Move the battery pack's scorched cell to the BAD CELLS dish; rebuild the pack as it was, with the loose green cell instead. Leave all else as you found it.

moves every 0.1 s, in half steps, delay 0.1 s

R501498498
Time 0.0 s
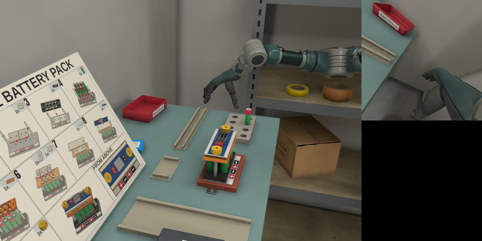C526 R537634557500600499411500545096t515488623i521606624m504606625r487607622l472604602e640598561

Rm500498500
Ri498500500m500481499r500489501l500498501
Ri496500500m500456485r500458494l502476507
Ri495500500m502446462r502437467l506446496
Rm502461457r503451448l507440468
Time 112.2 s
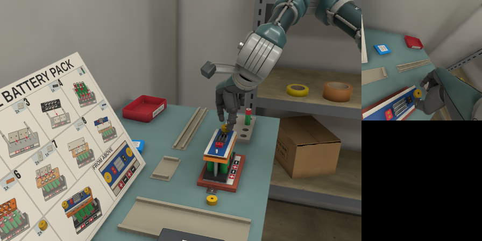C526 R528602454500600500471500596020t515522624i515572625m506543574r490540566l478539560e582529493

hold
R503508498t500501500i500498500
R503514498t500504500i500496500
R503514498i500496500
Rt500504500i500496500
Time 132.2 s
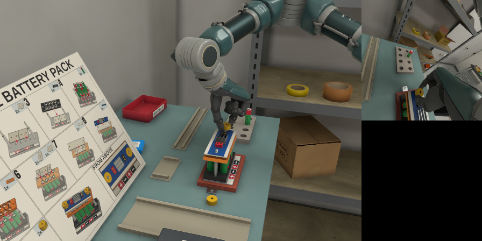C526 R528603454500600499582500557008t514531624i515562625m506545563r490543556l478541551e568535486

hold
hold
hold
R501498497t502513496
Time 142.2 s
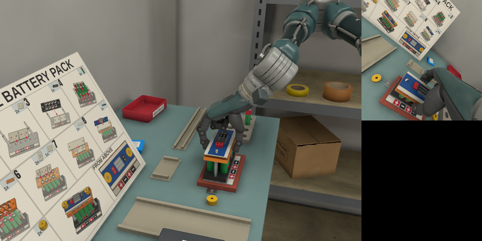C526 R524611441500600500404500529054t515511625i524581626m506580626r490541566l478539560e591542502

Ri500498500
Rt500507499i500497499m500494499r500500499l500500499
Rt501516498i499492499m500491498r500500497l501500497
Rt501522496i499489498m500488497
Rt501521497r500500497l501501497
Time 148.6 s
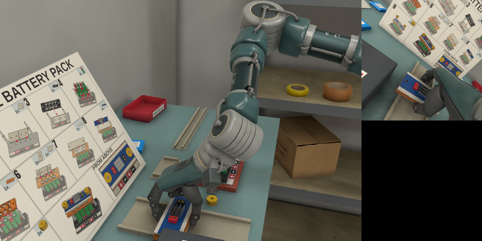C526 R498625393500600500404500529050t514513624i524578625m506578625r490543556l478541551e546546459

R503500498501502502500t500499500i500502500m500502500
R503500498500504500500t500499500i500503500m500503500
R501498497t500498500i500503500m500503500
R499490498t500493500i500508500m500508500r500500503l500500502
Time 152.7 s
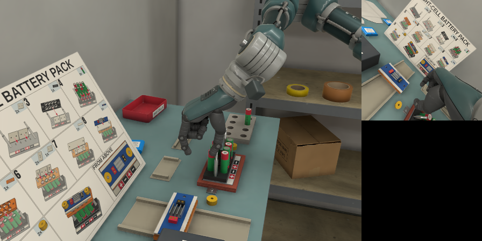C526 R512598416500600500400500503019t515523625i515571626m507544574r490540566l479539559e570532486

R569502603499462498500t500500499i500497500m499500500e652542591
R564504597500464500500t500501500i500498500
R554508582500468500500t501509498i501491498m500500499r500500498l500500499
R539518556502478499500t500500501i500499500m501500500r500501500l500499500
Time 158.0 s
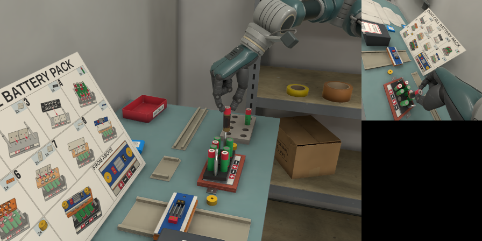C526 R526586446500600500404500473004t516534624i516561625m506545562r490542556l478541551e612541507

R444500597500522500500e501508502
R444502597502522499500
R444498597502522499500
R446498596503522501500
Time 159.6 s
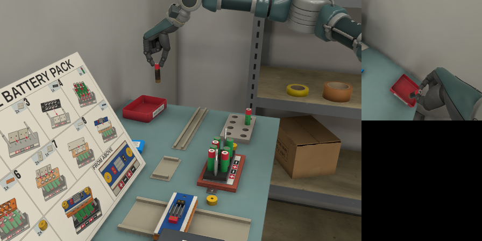C526 R480586525500600499405501532004t516534624i516561625m506545562r490542556l478541551e584544499

R477538537503510501500
R487550520
R495558511e479526490
R499556503e489524495
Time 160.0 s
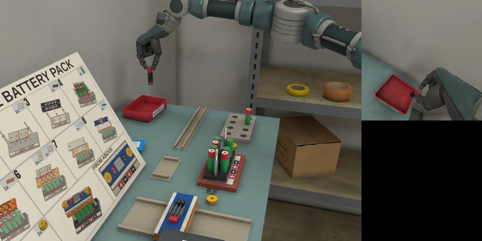C526 R474593535500600500408500539004t516534624i516561625m506545562r490542556l478541551e573549493

R502544499
R504528495
R504512495
hold
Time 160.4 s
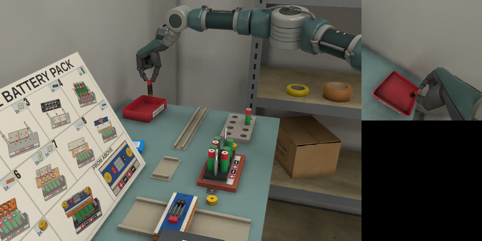C526 R474603536500600500408500539004t516534624i516561625m506545562r490542556l478541551e573553494

hold
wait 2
R502498496
R502500496500502500500t502511497i501489497r500501500
R501510497t502510497i501490497
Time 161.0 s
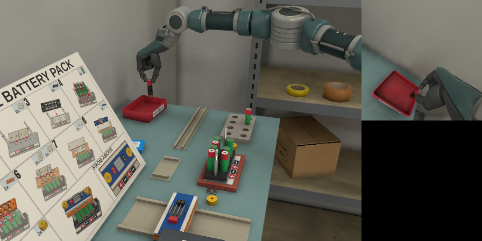C526 R474603536500600500408500539004t516534624i516561625m506545562r490543556l478541551e572553494

R501524497500504500500t502508498i501492498
R501538497t501507498
R502546496i501493498
R502536492t500506499
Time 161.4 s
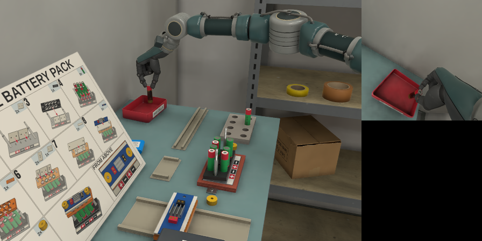C526 R473609536500600500409500541005t517534624i516561625m506545562r490543556l478541551e572555493

R501524487m500500501
R496508479
R492504469t500506498i501494498
R488506464
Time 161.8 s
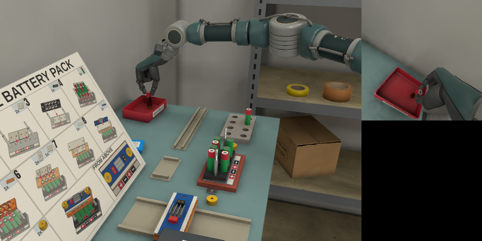C526 R473613534500600500409500541005t517533625i516561625m506545563r490543556l478541551e572557494

R488510464m500500501
R490512466t500503499i500497499m500500502r500499501l500500501
R489516469m500499503r500499502l500499502
R490518471m500499503r500499503l501499503
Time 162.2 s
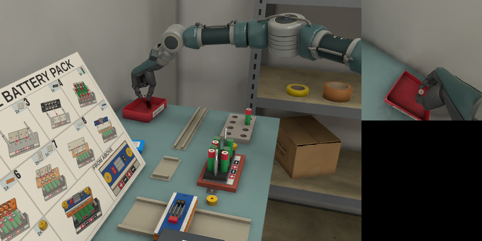C526 R470616527500600500409500541002t517535624i516559624m506545564r490542557l478541552e571557493

R491522472t499501500i500499500m500500503
R493524476m500500502r500499502
R496526479t499501501i500500501m500500508r500498507l500499506e489510491
R497524485t499502501i500499501e489508491
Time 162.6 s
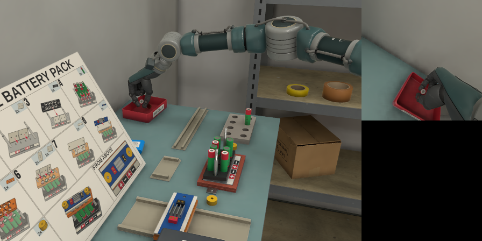C526 R468621523500600499409500541000t516536624i516558624m506544568r490541560l479540554e570559492

R499522488t499503501
Rt499504500i500496500
R501504494t500505500
Rt500505500i500496500
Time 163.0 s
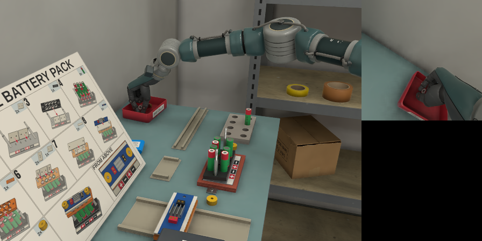C526 R467625521500600499409500541000t515539625i516556625m506544574r490540566l479539560e569560491

Rt500503500i500496500
Rt500501500
Rt501506498i501495498m500500499r500500499l500500499
Rt501510497i502492497m500500497r500500497l501500497
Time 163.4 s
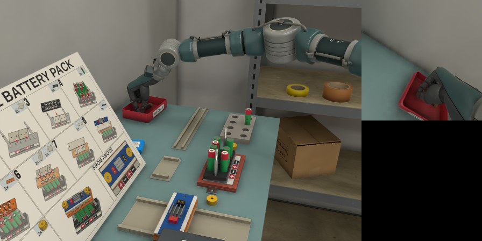C526 R467625521500600499409500541000t515541625i516554626m506544574r490540566l479539560e568560491

Rt501509497
Rm500500497r500500497l501500497
R502494496i500493498m500500498
R502482496t500499499i499500499m500499500r500501500l500500501
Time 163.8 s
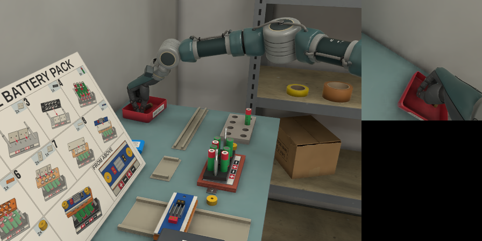C526 R467625521500600499409500541000t515543625i517554626m506544571r490540562l479539556e568560491

R502464496t500488500i499510500m500500503r500500502
R503436498t500482500i499516500m500500504
R507416496t500484500m500500502r500500502l500500502
R521410491m500500501r500500502
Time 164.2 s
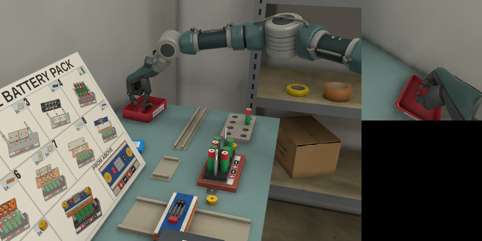C526 R467616521500600499409500541010t515530625i516565626m506544574r490540564l479539558e569557492

R540420488e545452525
R571448480500498500500l500500501e578454542
R597476472500496500500
R615494467500494500500
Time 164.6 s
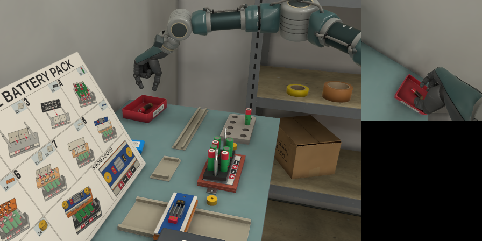C526 R480603518500600500408500539018t515524624i515570626m506544574r490540566l479539560e585546500

R617498466500494500500
R618500465499494498500e614502535
R615502464499494498500e613506526
R617500463499494498500
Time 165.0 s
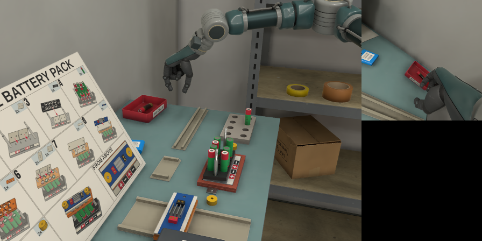C526 R500602512499600500407499536018t515524624i515570626m506544574r490540566l479539560e604545507

R618502465499494498500
R617500466499494498500
R617500466499494498500
R617500466
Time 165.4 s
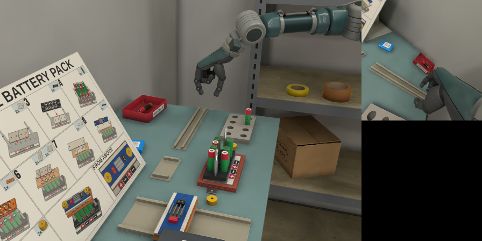C526 R524602506499600500405499533018t515524624i515570626m506544574r490540566l479539560e627551510

R615500467499496498500
R603502470499494498500
R583506476
R549514484
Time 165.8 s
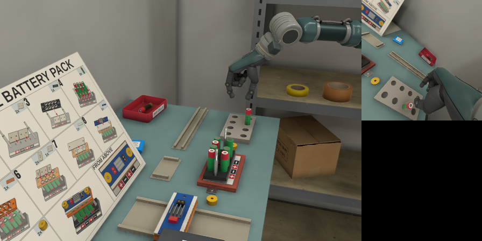C526 R545603500499600500404499529018t515524624i515570626m506544574r490540566l479539560e649562506

R522518493
hold
R502504499
R501500497
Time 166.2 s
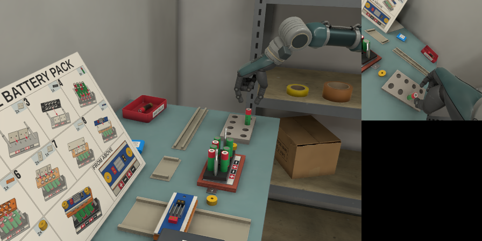C526 R550605499500600500404500529018t515524624i515570626m506544574r490540566l479539560e655566504

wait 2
R502506499
R503516501
R504526502e511512495
R504530502
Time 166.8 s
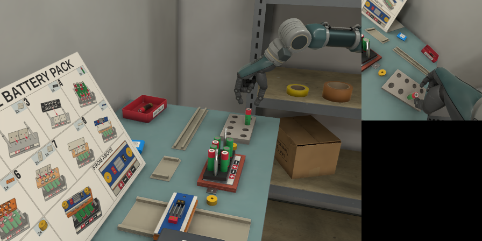C526 R550608499500600500404500529018t515524624i515570626m506544574r490540566l479539560e655566504

R503526501
R502520499
R501510497
hold
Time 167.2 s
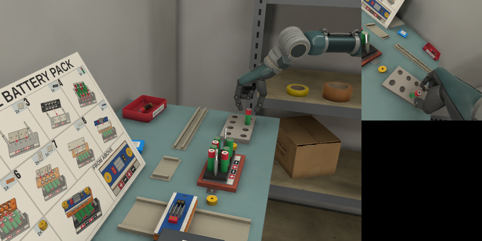C526 R550612500500600500404500529018t515524624i515570626m506544574r490540566l479539560e656567503

hold
hold
Rt500505500i500495500
hold
Ri500494500
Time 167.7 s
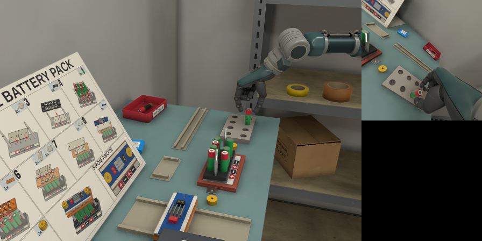C526 R550613500500600500404500529014t515526624i515567626m506544574r490540566l479539560e656567503

Rt500504500i500494500
Ri500494500
Rt500504500i501494500
Rt500501500i501497499
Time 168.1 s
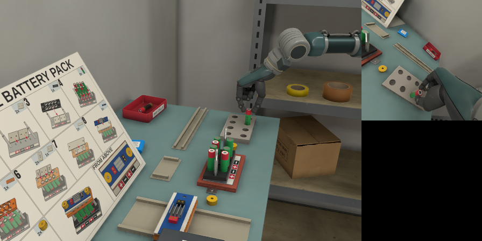C526 R550613500500600500404500529007t515530624i515561626m506544574r490540566l479539560e656567503

Rt500505499i501494498l500500499
Rt501510497i502489496m500500497r500500498l500500497
Rt501515495i502486495r500500497l501500497
R501496497m500500497
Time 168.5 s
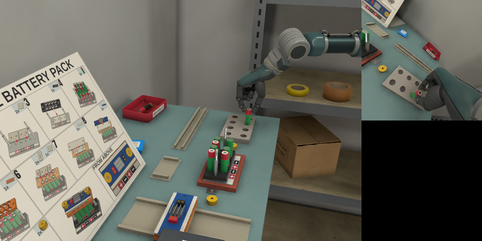C526 R550613500500600500404500529005t515531624i516559625m506544572r490540565l479539558e656567503

R501490497i502486495m500500497r500500497l501501498
R501486497t502513496m500500497r500500497l500500498
R502484499m500500497l500500498
R502484499m500500497r500500497l500500498
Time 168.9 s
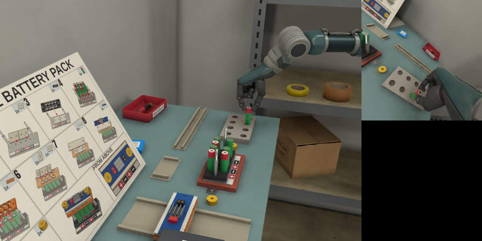C526 R550611500500600500404500529004t515532624i517559625m506544569r491540561l479540555e656567503

R501480497
R501468497m500500497r500501497l500501498
R501448497
R499428496500498500500
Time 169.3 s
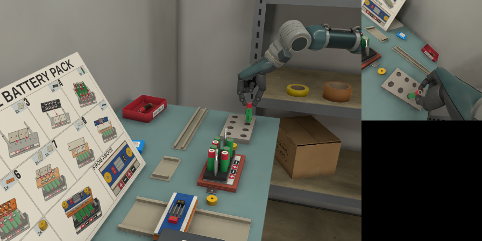C526 R550606500500600500404500529004t515532624i517559625m507544565r491540558l479540553e656567504

R497414488500496500500t503514496m500501498r499501499l500501499
R490420471500492500500
R482442447500486500500
R472468422502478499500r500502499
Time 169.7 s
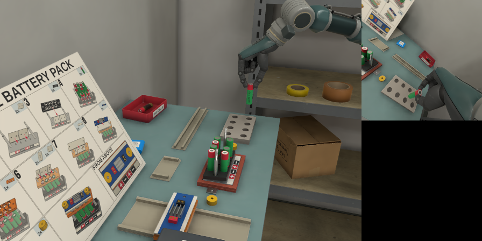C526 R548590495500600500403500524005t516532624i517559625m507545563r490541557l478542551e651562506

R465486403500472500500
R462496396500468500500
R463500393500468500500e442456510
R461500394500468500500
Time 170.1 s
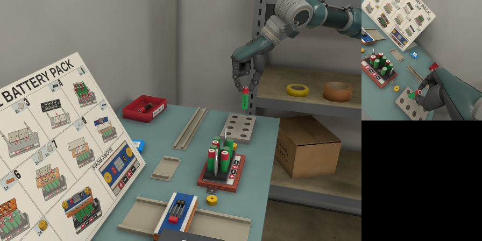C526 R542588477500600500400500506005t516532624i517559625m507545563r490543556l478542551e642557508

R461498394498468501500
R463500393498470501500
R463500393498470501500e417454495
R466502402500472500500e422456491
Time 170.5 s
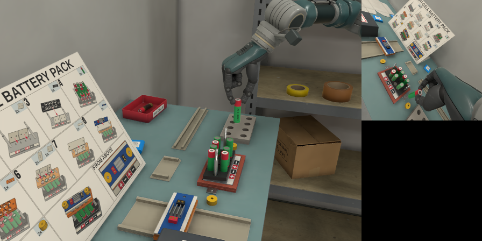C526 R534589456500600500401500484005t516532624i517559625m507545563r490543556l478542551e627547509

R472506422500476500500
R483516449499484503500
R493524476
R500522493
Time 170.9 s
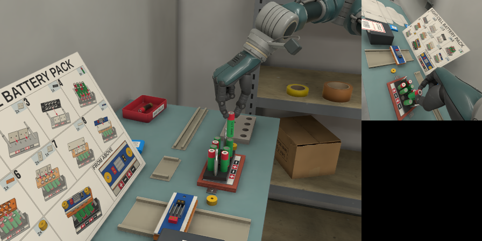C526 R529591442500600500405500470005t516532624i517559626m507545563r490543556l478542551e612540507

R502510499500500500500
R501502497
hold
Rt503514496i501486495
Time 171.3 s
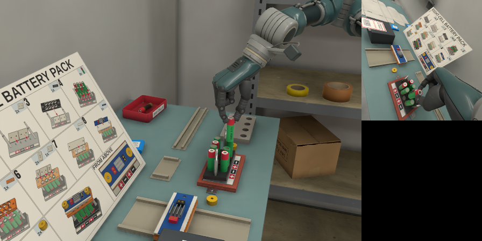C526 R529593442500600500405500469005t516532624i517559625m507545563r490543556l478542551e612541507

hold
hold
hold
R502506496501500502500
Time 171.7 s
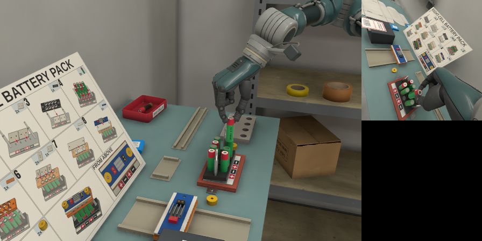C526 R529593442500600500405500469005t517532624i516559625m507545563r490543556l478542551e612541507

R499516496502500503500
R499530496
R501540497
R502548496
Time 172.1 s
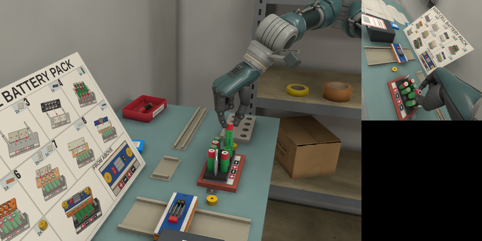C526 R528599442499600501405499469005t517532624i516559625m507545563r490543556l478542551e611543508

R502548499
R501540497e497510502
R501528497
R502518496
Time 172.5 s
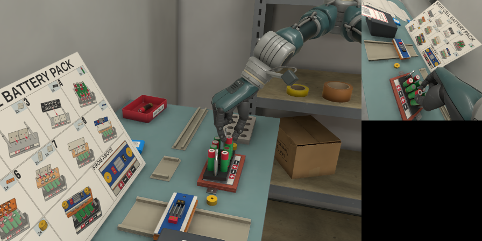C526 R528606442499600501405499470005t517532624i516559625m507545563r490543556l478542551e610545508

R502512496
hold
hold
Rt500514495
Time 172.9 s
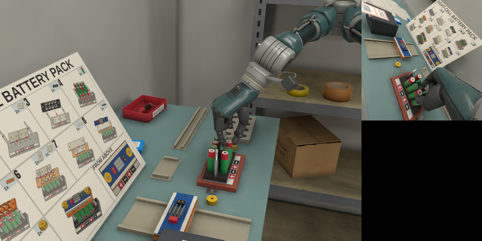C526 R528609442499600501405499470005t517532624i516559625m507545563r490543556l478542551e609546508

hold
hold
R502506499
R502510499
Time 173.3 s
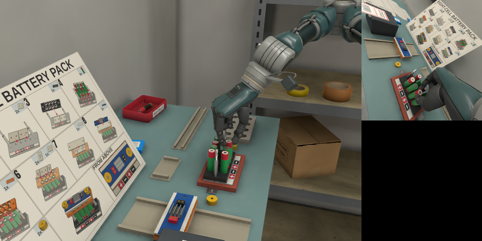C526 R528609442499600501405499469005t516532624i516559625m507545563r490543556l478542551e609546508

R501508497
R501502497
hold
hold
R502500496500498500500t500507498i501493498
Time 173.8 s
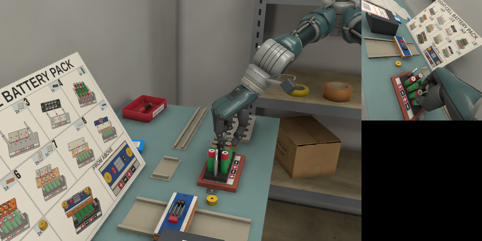C526 R528610442499600501405499470005t516532624i516559625m507545563r490543556l478542551e609547508

R501500497500496500500t501500500i500499500
Rt500499500i500501500
R501496497500502500500t500499500i500501500
R502486496t500498500i500502500
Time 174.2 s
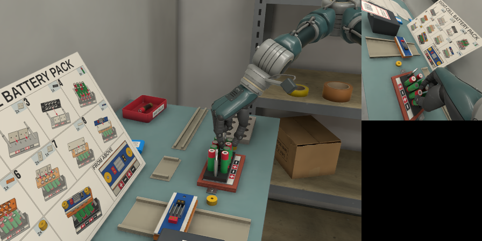C526 R528610442499600501405499468008t516530624i516561626m507545563r490543556l478542551e609547508

R502470496t500498500i500503500
R501448497500502500500t500497500
R496434491499504498500t499499500i499504500m500498503r500500503l500499501
R476444461499514498500m500497505r500499504l501498505e452456479
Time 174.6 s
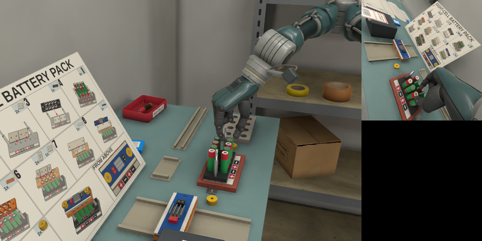C526 R528601442499600500404499470012t516528624i515564626m507544564r490543557l478541552e610544508

R455466424499524498500m500499507r500498507l500499504e404442463
R438486399502534499500m500500504r500499504l500499503e365440441
R433496391500538500500m500500503r500500503l500500502e354452421
R431498389501540502500m500500502r500500502e358460405
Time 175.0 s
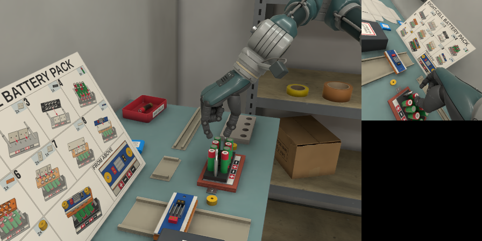C526 R519597427500600500401500487012t515528624i515566626m507543570r490541563l478540556e593535501

R434500390499540503500m500500502l500500502e369470393
R438502392499538503500m500500502r500500502e383480385
R441508400500536500500m499500502r500500502l500500502e400490386
R451522415500530500500r500499501l501500501e420506402
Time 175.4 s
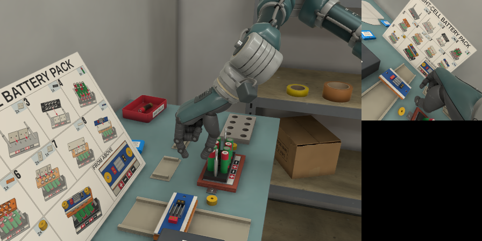C526 R506597406500600500401500514011t515528624i515566626m507542572r490541565l478540558e566528479

R462540436501522502500m500501501r500499501e437522419
R477558458501514502500m500501501l501499501e455532446
R486568476499508503500m500501501e467536464
R494560487498504501500m500501501
